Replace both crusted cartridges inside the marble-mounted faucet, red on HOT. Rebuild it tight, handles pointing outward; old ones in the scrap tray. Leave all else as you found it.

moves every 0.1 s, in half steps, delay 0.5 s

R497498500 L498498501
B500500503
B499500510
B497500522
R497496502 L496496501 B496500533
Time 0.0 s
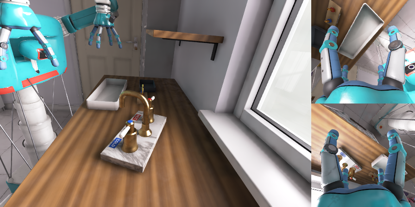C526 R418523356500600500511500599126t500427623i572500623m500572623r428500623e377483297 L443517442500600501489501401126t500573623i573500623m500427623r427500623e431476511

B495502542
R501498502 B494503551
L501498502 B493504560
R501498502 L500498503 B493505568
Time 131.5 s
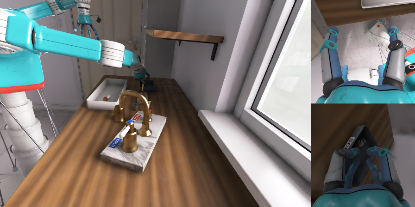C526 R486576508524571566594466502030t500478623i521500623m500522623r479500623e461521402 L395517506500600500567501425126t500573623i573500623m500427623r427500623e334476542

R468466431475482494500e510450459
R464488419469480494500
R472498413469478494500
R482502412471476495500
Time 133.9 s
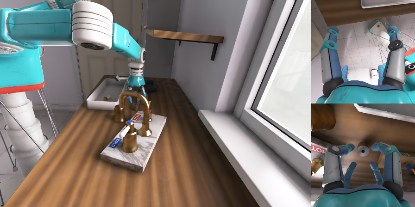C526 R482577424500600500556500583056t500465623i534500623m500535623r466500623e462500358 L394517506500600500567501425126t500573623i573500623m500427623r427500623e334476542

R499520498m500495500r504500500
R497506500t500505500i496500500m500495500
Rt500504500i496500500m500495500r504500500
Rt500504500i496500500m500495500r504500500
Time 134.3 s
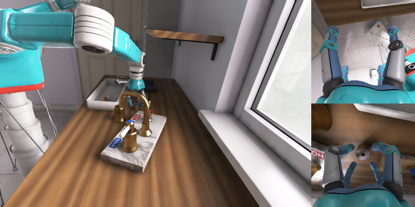C526 R483583425500600500556500583056t500465623i534500623m500535623r466500623e462502359 L395517506500600500567501425126t500573623i573500623m500427623r427500623e334476542

Rt500504500i496500500m500495500r504500500
Rt500504500i496500500m500495500r504500500
Rt500504500i496500500m500495500r504500500
Rt500504500i496500500m500495500r504500500
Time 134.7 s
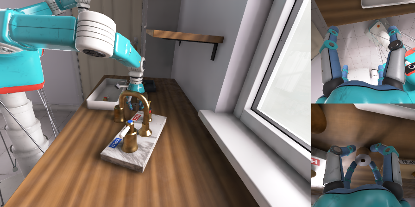C526 R482587424500600500556500583047t500470623i531500623m500530623r469500623e463504360 L394517506500600500567501425126t500573623i573500623m500427623r427500623e334476542

Rt500504500i496500500m500495500r504500500
Rt500500501i496500500m500501500r504500500
Rt500499500i496500500m500501499r504500500
Rt500504499i496500499m500493498r504500499
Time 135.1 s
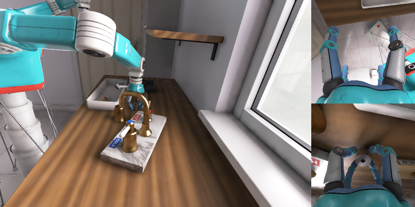C526 R482587424500600500556500583037t500475623i526500623m500525623r473500623e463504360 L394517506500600500567501425126t500573623i573500623m500427623r427500623e334476542

Rt500511496i487500495m500484494r512500495
Rt500516492i479500489m500477489r520500489
Rt500516492i478500488m500476488r522500488
Rr521500489
hold
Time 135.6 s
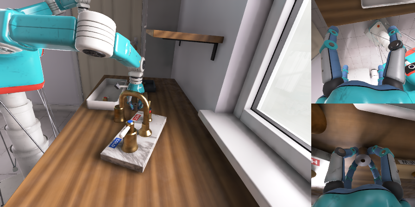C526 R482587424500600500556500583033t500476623i523500623m500523623r477500623e463504360 L394517506500600500567501425126t500573623i573500623m500427623r427500623e334476542

R500494500
R500478500i479500489
R498458497
R498440484500498500500e491466479
